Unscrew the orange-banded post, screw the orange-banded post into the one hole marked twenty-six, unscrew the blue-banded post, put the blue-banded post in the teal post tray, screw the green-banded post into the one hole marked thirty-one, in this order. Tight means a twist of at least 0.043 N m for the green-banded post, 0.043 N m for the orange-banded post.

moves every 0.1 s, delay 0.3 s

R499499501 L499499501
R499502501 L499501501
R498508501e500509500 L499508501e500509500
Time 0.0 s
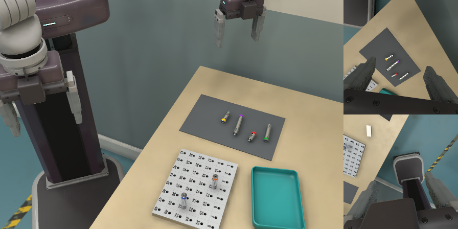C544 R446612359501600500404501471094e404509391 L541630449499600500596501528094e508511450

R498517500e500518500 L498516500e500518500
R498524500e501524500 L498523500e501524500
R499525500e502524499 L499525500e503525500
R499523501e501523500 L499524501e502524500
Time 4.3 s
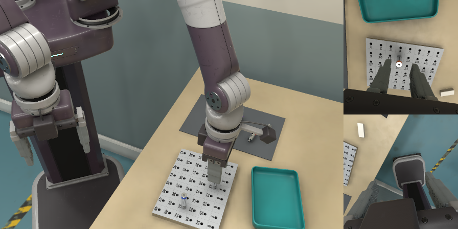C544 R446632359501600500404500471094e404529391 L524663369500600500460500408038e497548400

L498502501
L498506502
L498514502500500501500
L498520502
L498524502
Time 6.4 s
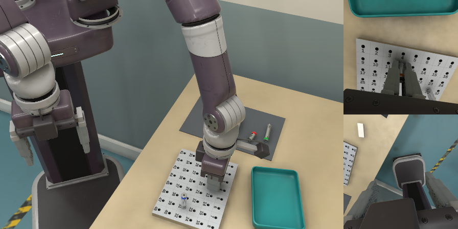C544 R446632359501600500404501471094e405529391 L523677370499600500472500404011e500559397

R498499501 L499498501501443500500
L499498501500442500500
L499498501500442500500
L498498501500443500500
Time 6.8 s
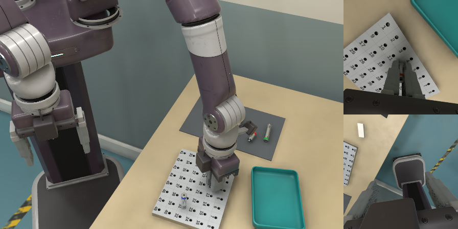C544 R446632358501600500404500471094e404529391 L523677370499600500550501413011e500559397

L498498501500443500500
L498498501500443500500
L498498502500443500500
L498498502500443501500
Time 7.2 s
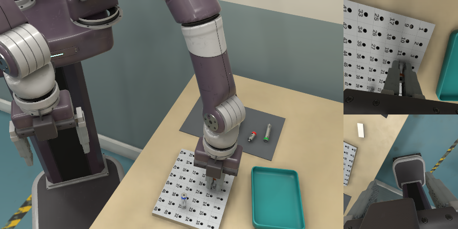C544 R446632358501600500404500471094e404529391 L523677370500600500598500479011e500559397

L498498501500443501500
L498498501500443500500
L498498501500442500500
L498498501500442501500
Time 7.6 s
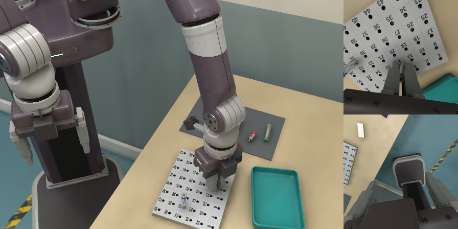C544 R446632358501600500404500471094e404529391 L523677370500600500582500558011e500559397

L498498501500443501500
L497498501500443500500
R499499501 L497498501500443500500
L497498501500443501500
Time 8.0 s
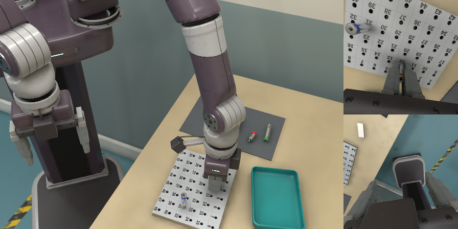C544 R446632359501600500404500471094e404529391 L524677370500600500512500599011e500559397

L498498501500443500500
L498498500500443500500
L498498500500443500500
L498498500500442500500
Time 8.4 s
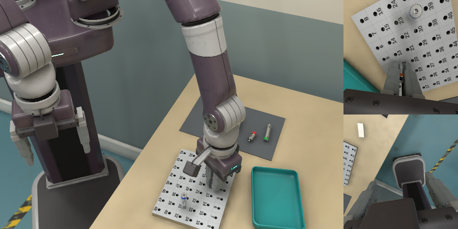C544 R446632359500600500404500471094e404529391 L523677370500600501435499576011e500559397

L498498500500446500500
L498498500500466500500
L498498500500487500500
hold
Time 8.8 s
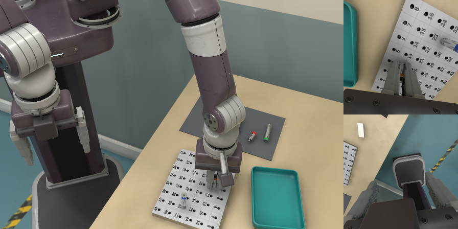C544 R446632359501600500404500471094e404529391 L523677370499600501400499503011e500559397

hold
L498498500500501500510
hold
hold
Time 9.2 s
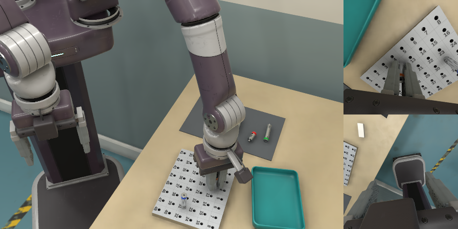C544 R446632359501600500404500471094e404529391 L523677370499600501404500473011e500559397

hold
L500499501500504500500
L500499501500523500500
L499499501500544500500
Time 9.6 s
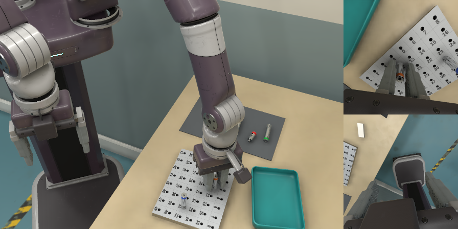C544 R446632359501600500404501471094e404529391 L523676370499600501404500473021e500559397

L499499500500555500500
L499499500500557500500
L499499501500557500500
L499499501500557500500
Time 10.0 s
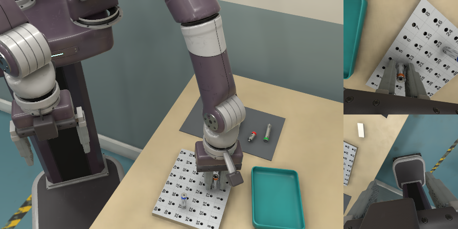C544 R446632359501600500404500471094e404529391 L523676370499600501400499505021e500559397

L499499501500558501500
L499499500500558501500
Re500502499 L499499501500557500500e502499497
L498499501500557500500
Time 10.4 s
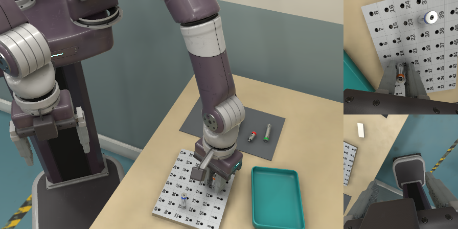C544 R446632359501600500404500471094e404529391 L523677370500600501436499577021e500559397

L498499501500557500500
L499499500500557500500
L499498500500557500500
L499498501500557500500
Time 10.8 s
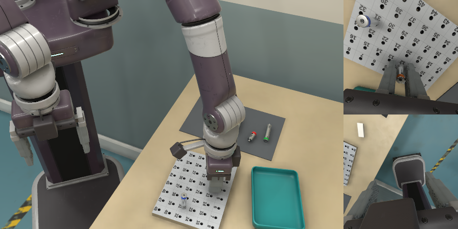C544 R446632359500600500404500471094e404529391 L523677370499600501514499599021e500559397

L499499501500557500500
L499499501500557500500
L499499501500558500500
L499499500500558500500
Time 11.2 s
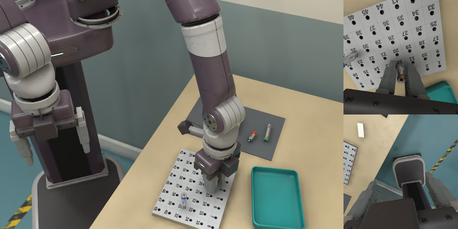C544 R446632359501600500404500471094e404529391 L523677370500600501582500557021e500558397

L499499500500557500500
L499499501500557500500
L499499501500557500500
L499499501500557500500
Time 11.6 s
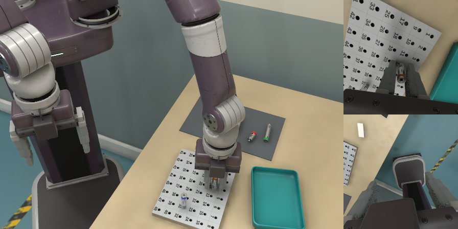C544 R446632359501600500404500471094e404529391 L523677370499600501597501477021e500559397

L499499500500557500500
L499499500500557500500
L499499501500557500500
L499499501499553500500
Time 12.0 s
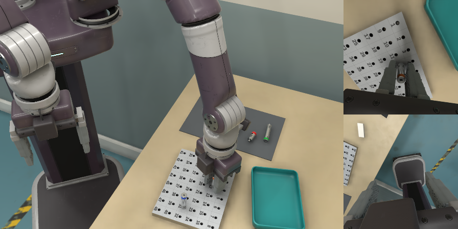C544 R446632359501600500404500471094e404529391 L523677370499600501549501413021e500559397

L499498501499534500500
L499498501500513500500
L499499500500502500500
L499499500500500500478
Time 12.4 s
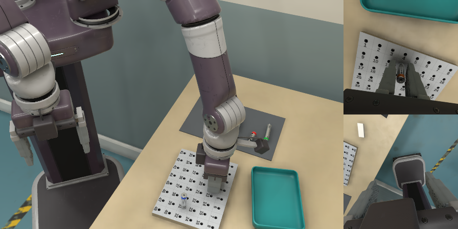C544 R446632359501600500404500471094e404529391 L523677370499600501471501404021e500559397

hold
hold
hold
L499498501500496500500
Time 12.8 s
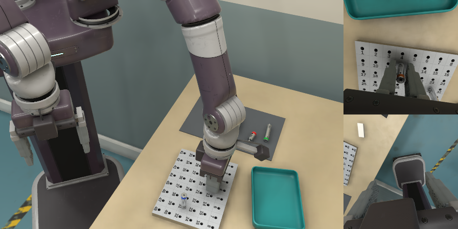C544 R446632359501600500404500471094e404529391 L523677370499600501460500408012e500559397

L499498501500477500500
L499498501500456499500
L499498501500445499500
L499498501500443500500
